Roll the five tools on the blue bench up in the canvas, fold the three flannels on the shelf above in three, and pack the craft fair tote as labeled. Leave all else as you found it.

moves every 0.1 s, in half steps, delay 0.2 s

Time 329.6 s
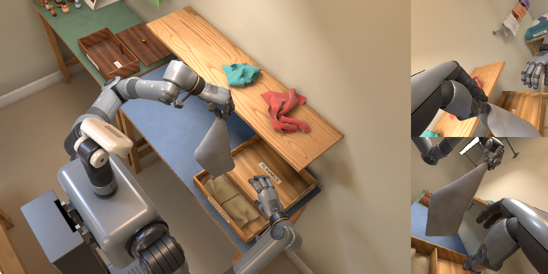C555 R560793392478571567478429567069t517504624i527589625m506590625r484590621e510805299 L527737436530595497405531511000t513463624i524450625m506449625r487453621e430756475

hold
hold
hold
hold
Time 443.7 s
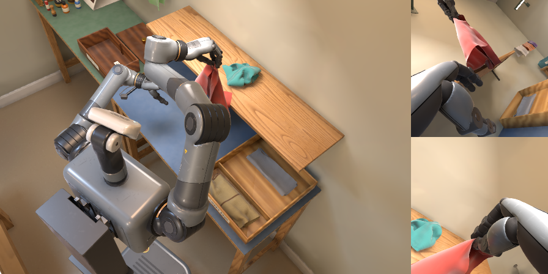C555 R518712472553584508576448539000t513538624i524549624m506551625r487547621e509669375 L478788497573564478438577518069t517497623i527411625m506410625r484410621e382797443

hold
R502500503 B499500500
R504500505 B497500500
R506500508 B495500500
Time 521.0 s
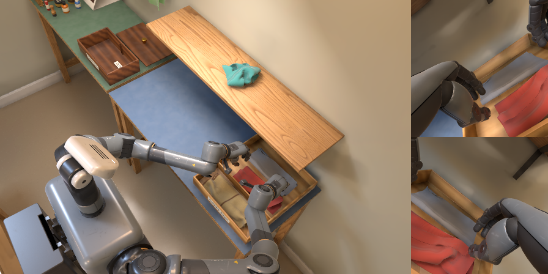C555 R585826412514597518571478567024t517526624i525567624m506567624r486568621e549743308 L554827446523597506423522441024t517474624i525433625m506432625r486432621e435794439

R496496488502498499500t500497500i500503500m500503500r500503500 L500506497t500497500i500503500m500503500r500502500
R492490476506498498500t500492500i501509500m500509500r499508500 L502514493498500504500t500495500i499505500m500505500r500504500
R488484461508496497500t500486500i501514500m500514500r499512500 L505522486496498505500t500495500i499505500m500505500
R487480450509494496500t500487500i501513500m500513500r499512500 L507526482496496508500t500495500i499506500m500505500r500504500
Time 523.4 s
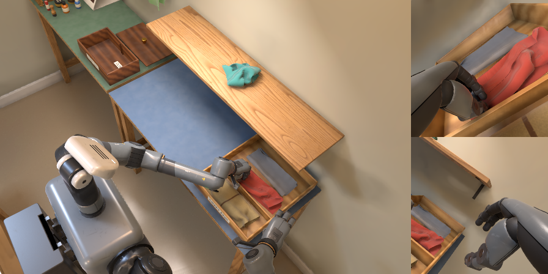C555 R575795362526586543556450566056t517510624i527583625m506583624r484583621e524726251 L557848437507600499424505436003t517463624i524443625m506443625r486442621e444795429

hold
Lt500502500
hold
L500502500
hold
L499504498t500502500
L499506498
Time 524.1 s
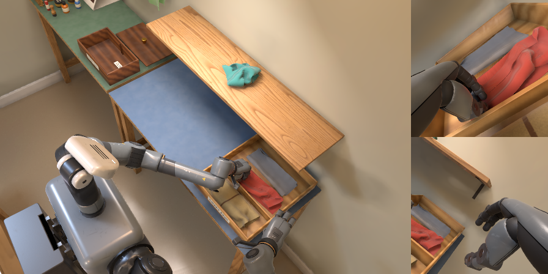C555 R575795362526586543556450566056t517510624i527583625m506583624r484583621e524726251 L557849437507600499424505436003t517463623i524443625m506443625r486442621e445795429

Lt499503501
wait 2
L501504502t500505501i500498500m500498500r500499500
L502502503t500512500i501492500m500492500r499493500
L504500505t500519500i501487500m500487500r499488500
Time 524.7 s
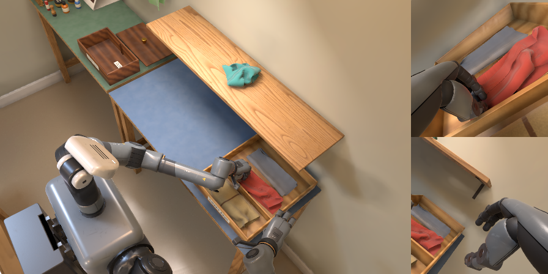C555 R575795362526586543556450566056t517510624i527583625m506583624r484583621e524726251 L557849437507600499424505436003t516463624i524443625m506443625r486442621e445795429

L504500505t500526499i502483500m500484500r499489500
L501500502t500532498i502482500m500483500r499487501
L499500498t500532497i501486500m500486500r499485500
L499498496t500529496r499488500
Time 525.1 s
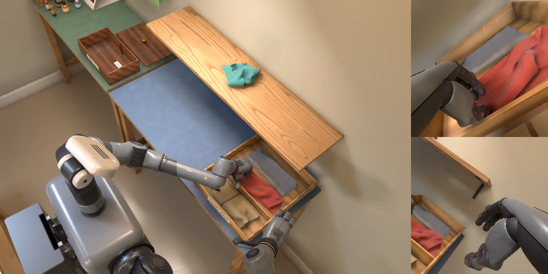C555 R576796362526586543556450566056t517510624i527583625m506583624r484583621e524726251 L559849439507600499424505435025t517473623i526431625m506431625r486432621e446795429

L499494496t500522496
L499494496t499508500
L500496497t499502502
L503496500t499493502
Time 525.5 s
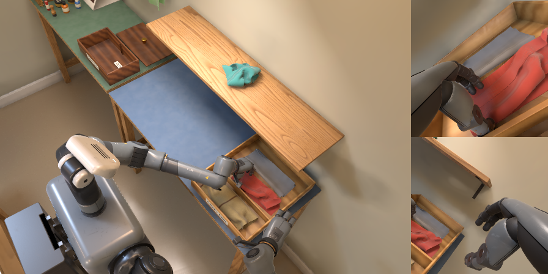C555 R576796362526586543556450566056t517510624i527583625m506583624r484583621e524726251 L560850440507600499424505435060t518494622i527418625m506418625r484418621e447794429

L504498505t500493502i500504500m500503500r500505500
L505500506t501482500i499511499m500506499r501506500
L504500505t502472496i499519497m500511498r501507500
L505498504t501474495i499517497m500511498r501507500
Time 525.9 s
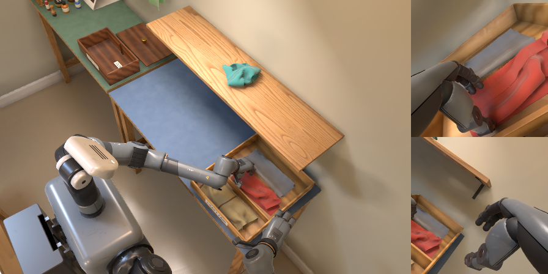C555 R575795362526586543556450566056t517510624i527583625m506583624r484583621e524726251 L560849440508600499424505436056t517491624i527419625m506419625r484419621e448794429

L504498505t501485496i499513498m500513499r501510500
L504500505t500499500m500510500r501513500
L505500504t498519504i501485503m500492502r500495500
L505498504t498524504i502477503m500484502r499485500
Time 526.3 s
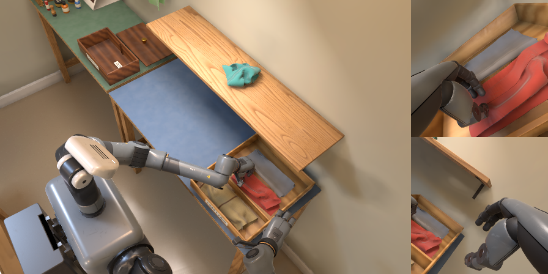C555 R575795362526586543556450566056t517510624i527583625m506583624r484583621e524726251 L561849441507600499424505436014t518465620i525438622m506431623r485428621e449793429

L505498504t499520502m500484501
Lm500491500
hold
hold
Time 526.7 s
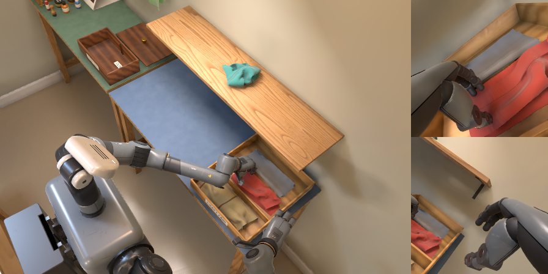C555 R575795362526586543556450566056t517510624i527583625m506583624r484583621e524726251 L562849442507600499424505436049t517486624i527420625m506421625r484420621e450793429

hold
L500496500
L500492500
L503488498
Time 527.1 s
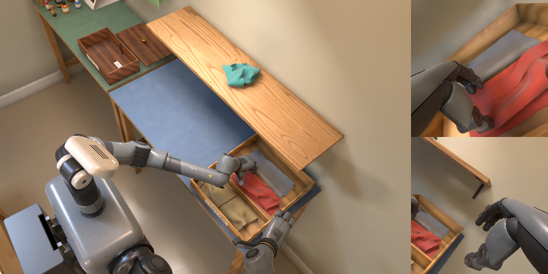C555 R575795362526586543556450566056t517510624i527583625m506583624r484583621e524726251 L562849441508600499424505436056t517490624i527417625m506417625r484417621e450793429

L504488495
L508490491498498501500
L513494490
L518496487
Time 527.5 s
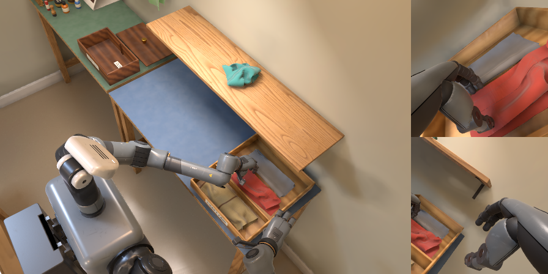C555 R575795362526586543556450566056t517510624i527583625m506583624r484583621e524726251 L563847441507600499424505435056t517490624i527417625m506417625r484417621e451792428

L518500487500498503500
L514504489
L509508496
L505508496
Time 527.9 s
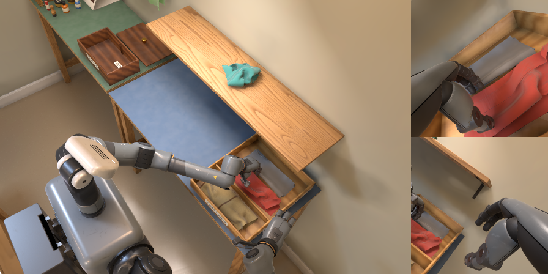C555 R575795362526586543556450566056t517510624i527583625m506583624r484583621e524726251 L566846438506600498425503434056t517490624i527417625m506417625r484417621e454791426

L502510499
L500510500
L500510500
hold
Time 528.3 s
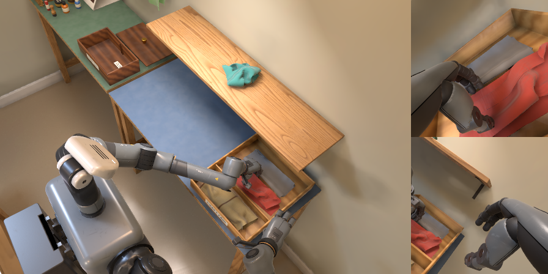C555 R575795362526586543556450566056t517510624i527583625m506583624r484583621e524726251 L567848438506600499425503434056t517490624i527417625m506417625r484417621e456790424

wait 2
L498502501i500501500
Lt500497500i500502500m500503500r500503500
L497502500t500491500i499508500m500509500r501508500
L496502498t500488500i499511500m500512500r501512500
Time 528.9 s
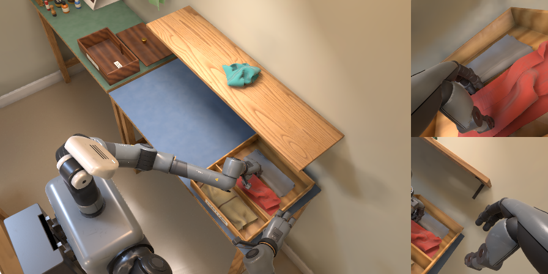C555 R575795362526586543556450566056t517510624i527583625m506583624r484583621e524726251 L567849438506600499425504434056t517490624i527416625m506417625r484417621e456790424

L495502496t500489500i499512500m500512500r501512500
L495502496t500496499i500504499m500502499r500505500
L496500498t501483496i499510498m500506498r500505500
L498500497500500497500t503472491i499516496m500509497r500504500
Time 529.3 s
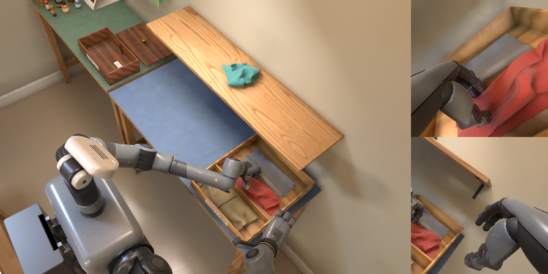C555 R575795362526586543556450566056t517510624i527583625m506583624r484583621e524726251 L567850437506600499425503434033t517478624i526428625m506429625r485430621e456791424

L496500495t503471490i499517496m500510498
L494500495t502481493i499513496m500508498r500505500
L495500496t500495499i500506499m500505500r500506500
L495500496t499501502i500503500m500503501
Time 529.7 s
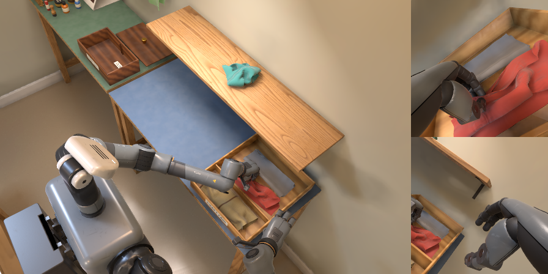C555 R575795362526586543556450566056t517510624i527583625m506583624r484583621e524726251 L566850436507600499425505434000t519456618i525440622m506437622r486435621e454792424

L496500495502500499500t499505503i500502501m500502501r500504500
L495500496t499505503r500504500
Lt499505502r500504500e498498507
Lt500504502i500500501m500501501r500504500
